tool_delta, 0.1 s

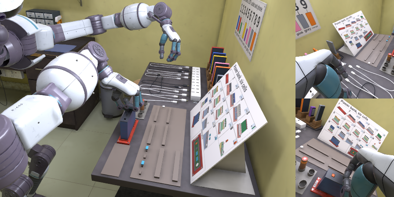R -52 485 732, 7 100 -1, 96 -8 -27, 0, tips 24 49 132, 28 65 134, 8 54 88. L 114 406 1155, -21 95 -22, -73 -1 68, 30, tips 21 -32 153, 30 -83 155, 6 -83 154. Base. Camera 578, 2 50 87, 100 -4 0

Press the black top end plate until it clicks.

R500499510501499500500t501501501i500498501m500500499 L498498501500500500499t500499500i500500500m500500501 B500500500
